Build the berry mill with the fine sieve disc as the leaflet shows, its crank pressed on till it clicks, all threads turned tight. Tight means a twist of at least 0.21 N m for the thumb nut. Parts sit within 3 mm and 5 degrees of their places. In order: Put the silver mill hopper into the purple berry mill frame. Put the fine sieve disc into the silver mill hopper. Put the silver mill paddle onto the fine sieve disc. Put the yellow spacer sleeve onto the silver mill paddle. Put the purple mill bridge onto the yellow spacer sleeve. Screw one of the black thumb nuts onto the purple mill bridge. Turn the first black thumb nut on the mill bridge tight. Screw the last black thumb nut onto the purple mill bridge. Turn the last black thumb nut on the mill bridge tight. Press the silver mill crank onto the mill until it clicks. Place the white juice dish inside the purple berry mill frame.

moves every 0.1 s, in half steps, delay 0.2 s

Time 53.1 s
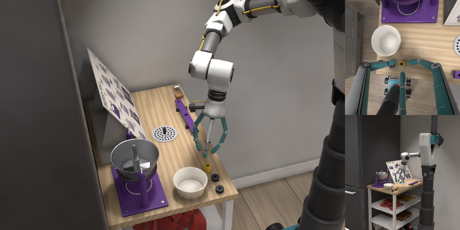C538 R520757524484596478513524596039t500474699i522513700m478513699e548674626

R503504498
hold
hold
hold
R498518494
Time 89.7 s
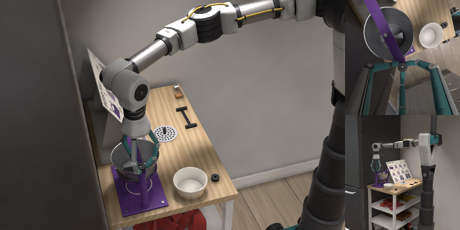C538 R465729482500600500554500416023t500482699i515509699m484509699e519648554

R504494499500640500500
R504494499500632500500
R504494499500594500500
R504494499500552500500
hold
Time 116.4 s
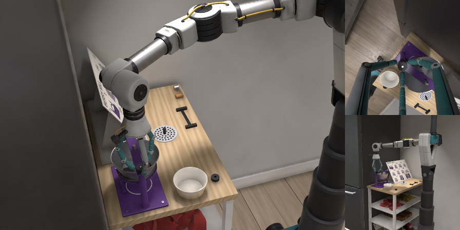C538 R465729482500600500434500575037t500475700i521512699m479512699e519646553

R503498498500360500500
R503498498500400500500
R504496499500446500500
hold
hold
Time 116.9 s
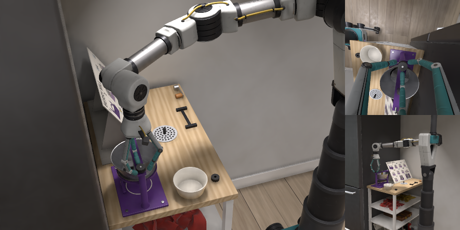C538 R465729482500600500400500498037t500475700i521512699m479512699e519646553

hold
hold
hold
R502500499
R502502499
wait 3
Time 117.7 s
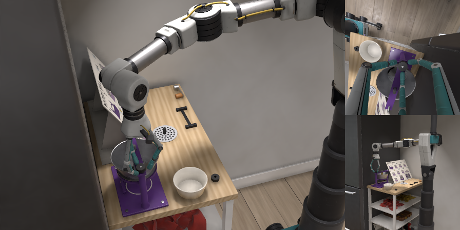C538 R465729482500600500400500496037t500475700i521512699m479512699e519646553

Rt500504500i498499500m502499500
Rt500506500i496498500m504498500
Rt500506500m504498500
R504496499500508500500t500504500i496498500m504498500
R504496499500540500500t500503499i498499499m502499499
R504498499500578500500t500509497i491495497m509495497
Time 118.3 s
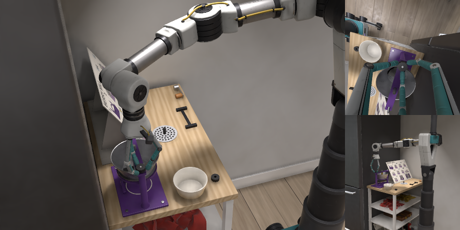C538 R465729482500600500400500497027t500481700i518510699m483510699e519646553

R503498500501606502500t500514495i484491494m515490494
R502496499501618502500t500514495i482491494m516489494
R502496499501620502500
R502496499500622500500
R503496500498622501500i484492494
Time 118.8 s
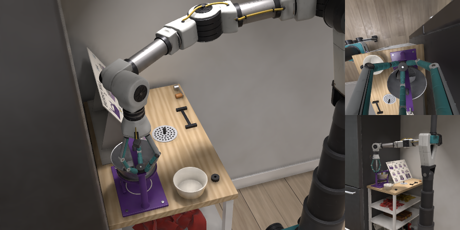C538 R466729482500600500417500555023t500483699i516509699m485509699e519646552

R503496500498622501500
R503496500500622500500
R503496500500622500500
R503496500500622500500
R503496500501620502500
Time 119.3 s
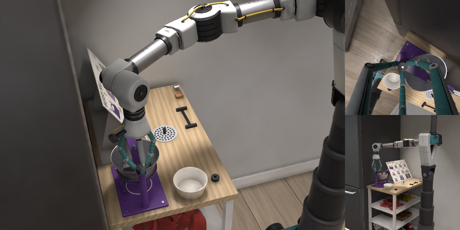C538 R465729482500600500500500600023t500483699i516509699m485509699e519647553

R503496500500620500500
R503496500500622500500t500514495i482492493m516490493
R503496500500622500500t500516494i480490492m519488492
R503496500500622500500t500513496i484492494m515490494
R506496501502622499500
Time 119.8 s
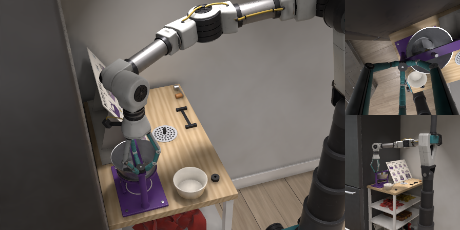C538 R465729482500600500578500563023t500483699i515509698m484509699e519647553

R506496501500622500500t500514496i482490493m518489493
R504496499500622500500t500513496i484492494m516490494
R504496499500622500500t500515495i481491493m518488493
R506496501500622500500t500517494i477491491m519486491
R506496501502616499500t500519493i474491490m521483490
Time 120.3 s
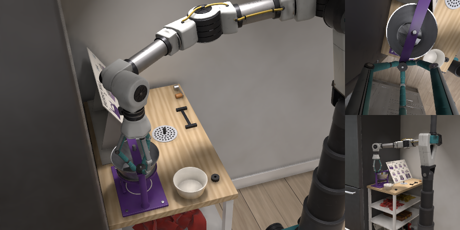C538 R465729482500600500599500488023t500483699i517508698m486510699e519647553

R506496501502582499500i473492490m519481490
R506494501500544500500i472494490m517479491
Rt500518494i473498491m516475490
Ri472500491m515473490
hold
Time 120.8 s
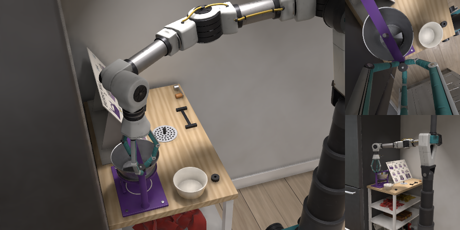C538 R465729482500600500573500432022t500484698i517503698m488515698e519647554

Ri471501491m514471490
Ri470502490m514470489
hold
R505492496i470503490m514469489
hold
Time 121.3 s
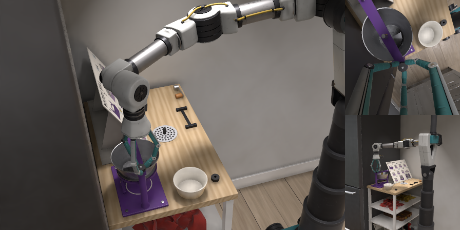C538 R465729482500600500573500432022t500483698i516505698m487513699e519647554

Ri471504490
hold
Ri470503490m522479488
Rt501514495i471499489m521497493
Rt501505498i481496493m510513500
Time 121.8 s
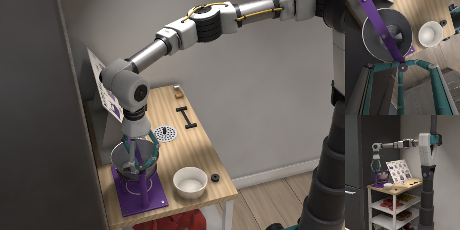C538 R465729484500600500573500432017t500488697i514510698m490487692e519647554

R505498493500500500500t500505498i486495495m507514502
hold
hold
Rm507511501
Ri487496496m503504501
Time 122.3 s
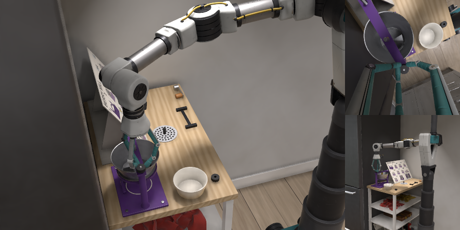C538 R465729484500600501573500432014t500490696i512511698m491489693e519647554

R507496487500494500500t500502499i494498498
R508494481500488500500t500499500i500501500m500501500
R508492481500484500500i501501500m499501500
R508494484497480500500t500499500i500502500m499503500
R509494488497474500500i500502500m498504501
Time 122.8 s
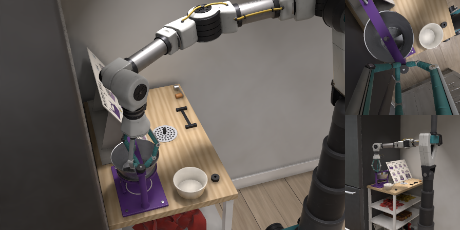C538 R465729483500600501576501435020t500486697i516511699m490487692e520647553

R508496491497466500500t500499499i501502499m496506501
R507498492500470500500t500492500i507503500m485515505
R508498494500480500500t500490501i508502500m480520507
Rt500490502i505501501m484528508
Rt500497502i501499501m498516504
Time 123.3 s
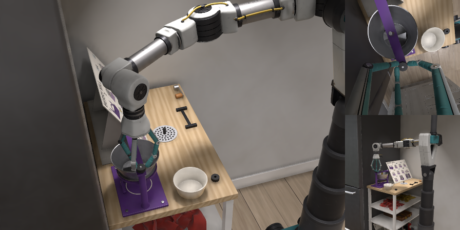C538 R465728481500600500587500450036t500477698i522514699m477500696e519647552

Rm505506501
Rt500502500m506498499
hold
R502498499m501499500
R503500500
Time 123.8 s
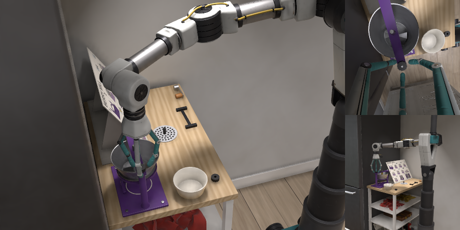C538 R466729482500600500587500451040t500474699i523514700m477514699e519647553

R501500502
hold
hold
hold
R504498499
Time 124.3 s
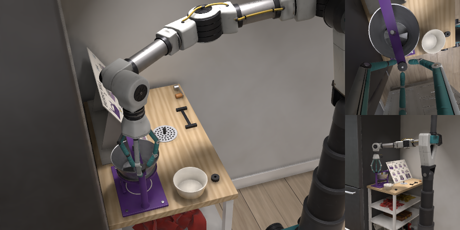C538 R465729482500600500587500451040t500474699i523514700m477513700e519647553

Rt500505500i496497500m504497500
hold
Rt500505500i496497500m505497500
R503498498500504500500t500505500i495497500m505498500
R503498498500524500500t500503499i496498499m504498499
R504498499500546500500t500509497i489494496m512493496
R504498499500562500500t500514495i482490493m518489493
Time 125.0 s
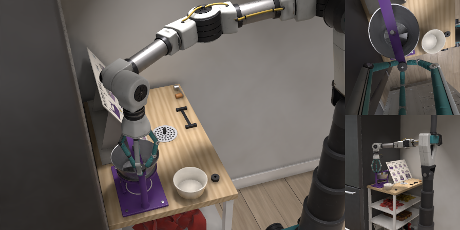C538 R465729482500600500586500448027t500481700i517509700m483511700e519647553

R503498500500564500500i482492493m517488493
R503498500500548500500
Rt500514496i479494493m515485493
Rt500516495i475494492m516482492
Rt500518494i472493490m518480490
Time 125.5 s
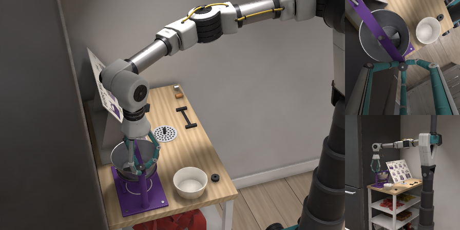C538 R465729482500600500562500421023t500483698i518506699m487512699e519648553

R504496499m518479490
Ri472494490m518478490
R504496499501514502500i471494490
R504496499501536502500
R504496499500544500500i471495490m517477490
R504496499500532500500i471497490m516475490
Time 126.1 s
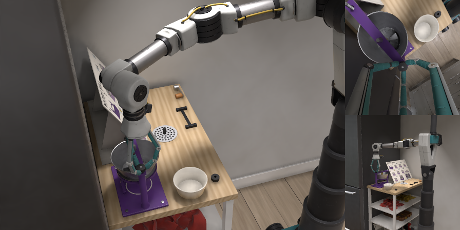C538 R465729482500600500551500414023t500483698i517505699m487513699e519647553

R504496499500516500500
Ri470499490m515473490
Ri471501490m515471489
hold
R502496499500504500500t501520493i469501489m517469487
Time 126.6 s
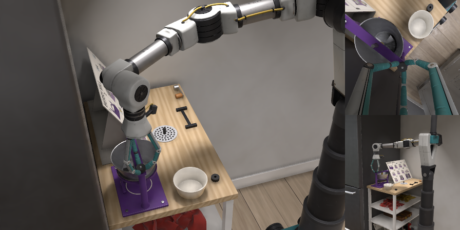C538 R466729482500600500543500410022t500483698i515504698m486513699e519648553

R502496499500520500500t501521492i467501488m519467486
R502496499500534500500t501522492i466501488m520466486
R500496497500532500500t501522492m519465486
Rt501522492i467503488m519464485
Rt501521492i467504488
Ri467505489m518465486
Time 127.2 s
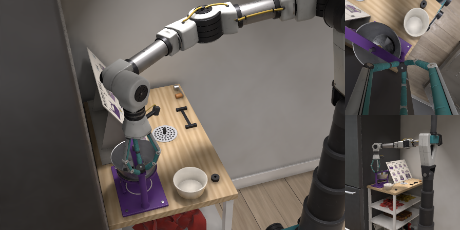C538 R466729482501600500529500404021t500483698i514504698m486513699e520648553

hold
hold
R502498499500500500500t501522492i467505488m519464485
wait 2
R502498499
Rt501513496i483496495m516483493
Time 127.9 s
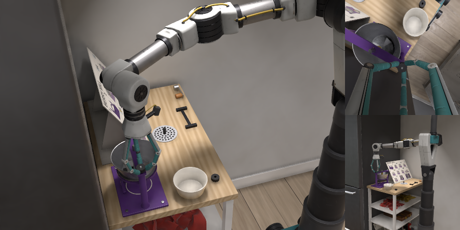C538 R466729482501600500529500404021t500483698i514505698m486513699e520648553

R499496498t500502499i497500499m502496499
R497496500501504502500t500499500i501500500m499500500
Rt500499500i500502500m497499500
Rt500498500i500502500m497499500
Rt500497500i500502499m497500500
Ri500503499m497501500
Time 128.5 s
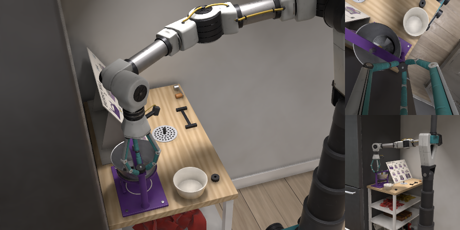C538 R465729482500600500528500404027t500481698i518505699m484515699e520648553

Rt500499500m498501500
hold
hold
Ri498501500
R505498496
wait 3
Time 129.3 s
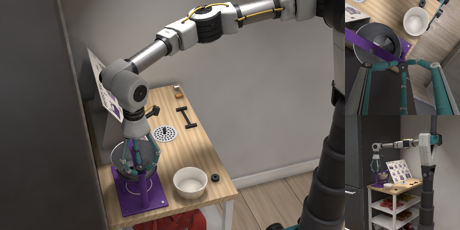C538 R465729482500600500528500404031t500479698i519509698m481516699e520648553

Ri500499500
hold
R504494499t500499500i501500500m499500500
R514474505t500496501i504503501m497500500
R527448512498498501500t500495501i505504501m496499500
R555452525497480505500t500496501i504504501
R586478542494458512500m498499500
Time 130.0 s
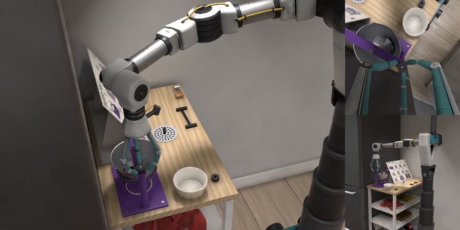C538 R467726482500600500528500404038t500475699i522511699m479515699e519646555

R603510551492434522500t500499500m499499500
R605526553492418532500
R598532548492408539500
R592534540496402544500
R584532536503402546500
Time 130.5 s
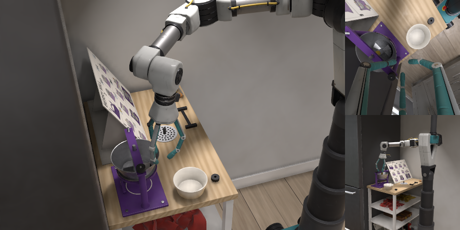C538 R486727492481598490572507431041t500473699i523513699m477514699e520646583

R580532534509402547500
R576532532516404543500e519492566
R573534532524404537500e514486547
R569534530533404525500e508482529
R563536529543404512500e500478510
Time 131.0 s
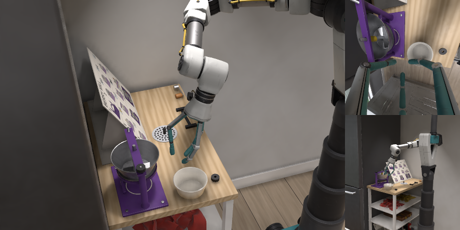C538 R501734499462590477592538497041t500473699i523513699m477514699e524646600

R561536526547404499500e495478494
R557538524548402490500e492480481
R556544522546402481500e490486475
R554548524544402478500
R554560524539402475500
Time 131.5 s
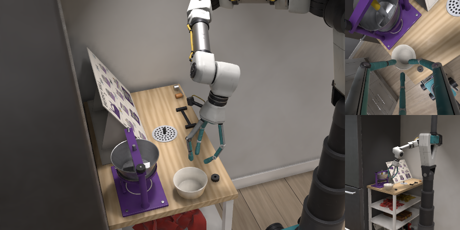C538 R513742505477596485573527563041t500473699i523513699m477514699e523641598

R551572523532402473500
R546580520523416477500
R535582516513438485500
R522566508505462493500
R512542503
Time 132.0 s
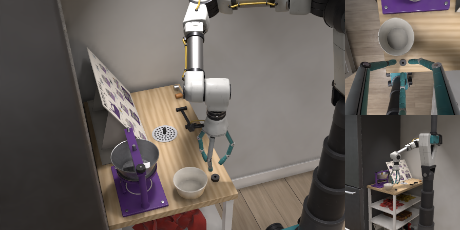C538 R524758510499600499521501598041t500473699i523513699m477514699e521647590

hold
R504504499
hold
hold
hold
hold
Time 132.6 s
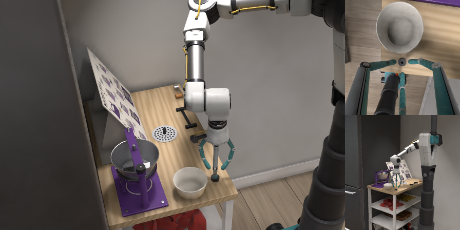C538 R525764511500600500513500599041t500473699i523513699m477514699e521650589

R502518499
R502536499e501518489
R502548499
R502544499
R502528499500500500500
hold
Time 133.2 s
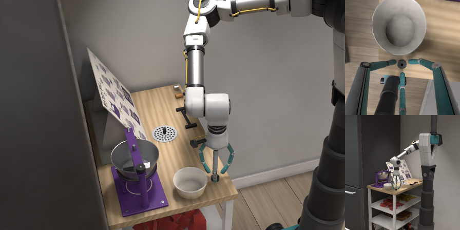C538 R525771511500600500513500599041t500473699i523513699m477514699e521653587

R503502498
hold
hold
hold
hold
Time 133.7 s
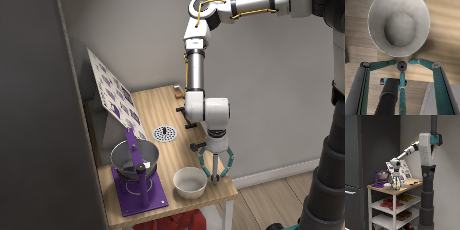C538 R525772511500600500513500599041t500473699i523513699m477514699e522654587

R503498500
hold
R500498500
hold
R502498499
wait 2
Rt500505500i496498500m504497500
Rt500510500m508495500
Rt500504500i496498500m504498500
Rt500504500i496498500m504498500
Ri496498500
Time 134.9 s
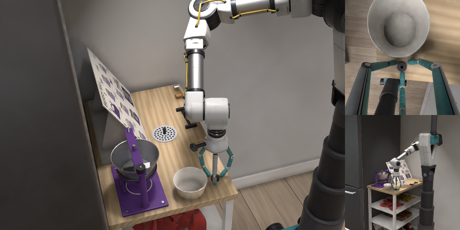C538 R525773511500600500513500599029t500481699i519511699m482510699e522654587

Ri498499499m503498499
Rt500506498i493496497m508495497
Rt500510497i488493496m513492496
R497478500i487493496m513492496
R488440501500498500500t500509497m512493496
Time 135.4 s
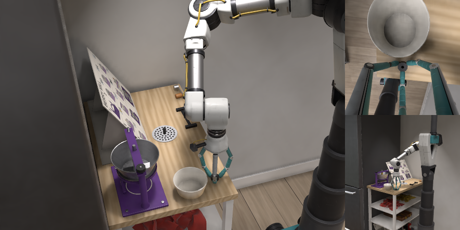C538 R525772511500600500513500599024t500482699i516509699m485509699e522654587

R468404507500484500500
R440382514500460500500
R413382522503434500500i488493496
R393388525502414499500
R383398526502400499500e505446529
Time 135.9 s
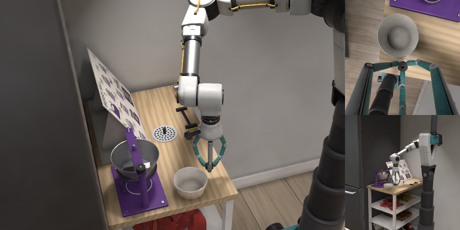C538 R516755513500600500494500600023t500483699i516509699m485509699e522644593

R380408528500390500500e504454522
R380414528500386500500
R380420528500386500500
R378424529501386502500
R374426530501386502500
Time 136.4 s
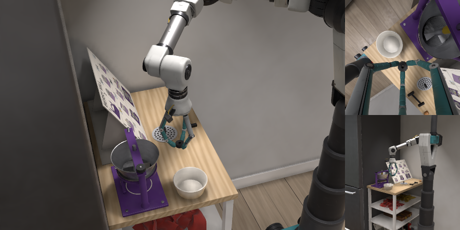C538 R490735519500600500426500567023t500483699i516509699m485509699e522634597

R367430531501390502500
R364434530500400500500
R374456530500420500500
R397484525501444502500
R430504517500468503500
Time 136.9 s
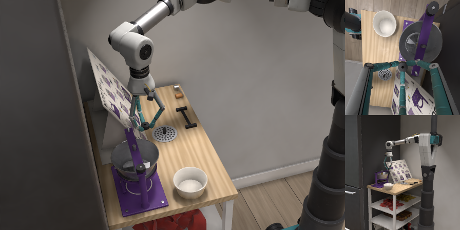C538 R459721527501600500400501494023t500483699i516509699m485509699e521633591

R463510508
R487506503
hold
hold
R503498498501500502500
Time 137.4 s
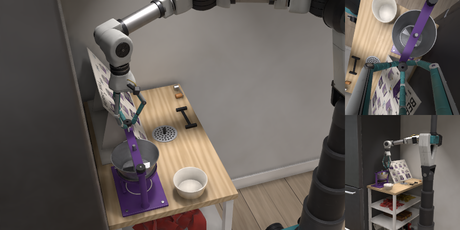C538 R452723529500600500401500484023t500483699i516509699m485509699e520635587

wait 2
R504496499
hold
R504496499500496500500
R504500499500484500500
R504504499500472500500
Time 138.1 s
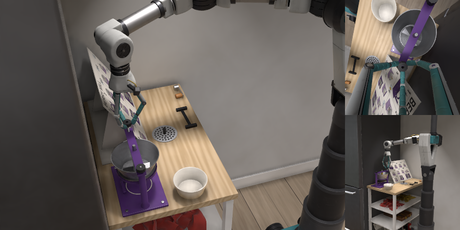C538 R452723529500600500401500484023t500483699i516509699m485509699e520635587

R504508499500474500500
R504508499m512492495
R504508499
R504508499
R504508499
